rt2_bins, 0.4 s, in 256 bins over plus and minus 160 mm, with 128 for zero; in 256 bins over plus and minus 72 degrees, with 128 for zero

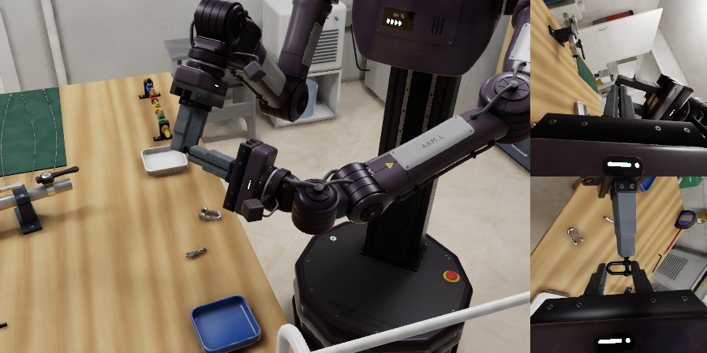R 605 -249 159, 55 -4 -83, 83 6 55, 39. L 619 -215 157, -2 -99 14, -31 14 94, 2. Camera 1267 219 665, -73 -36 -58, -44 90 1

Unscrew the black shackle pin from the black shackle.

0 128 128 128 128 128 128 188 128 128 128 128 170 122 255
